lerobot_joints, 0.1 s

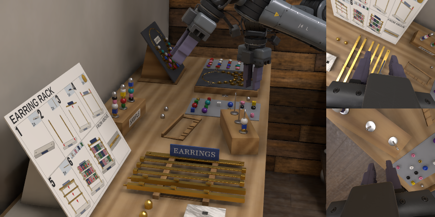R joints -13 7 -44 112 -29 -99 23, 210 12 162, 0 1 -100, 77 -64 0, 23. L joints -14 0 4 134 13 -85 -9, 431 302 327, 56 8 -82, 14 -99 1, 40. Torso joints 700. Base. Camera 364 1515 655, 8 -93 -36, -100 -9 1
{"right_j1.pos": -13.1, "right_j2.pos": 6.5, "right_j3.pos": -44.5, "right_j4.pos": 112.2, "right_j5.pos": -28.8, "right_j6.pos": -99.1, "right_j7.pos": 22.9, "right_grip.pos": 25, "left_j1.pos": -14.1, "left_j2.pos": 0.2, "left_j3.pos": 4.1, "left_j4.pos": 133.9, "left_j5.pos": 12.8, "left_j6.pos": -85.0, "left_j7.pos": -8.6, "left_grip.pos": 43, "t1.pos": 700.2, "forward.pos": 0.0, "left.pos": 0.0, "turn_left.pos": 0.0}

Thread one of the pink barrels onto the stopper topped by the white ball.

{"right_j1.pos": -18.5, "right_j2.pos": 10.8, "right_j3.pos": -37.9, "right_j4.pos": 115.7, "right_j5.pos": -33.3, "right_j6.pos": -95.6, "right_j7.pos": 10.3, "right_grip.pos": 25, "left_j1.pos": -14.1, "left_j2.pos": 0.4, "left_j3.pos": 4.0, "left_j4.pos": 133.9, "left_j5.pos": 12.8, "left_j6.pos": -85.0, "left_j7.pos": -8.4, "left_grip.pos": 43, "t1.pos": 700.1, "forward.pos": 0.0, "left.pos": 0.0, "turn_left.pos": 0.0}
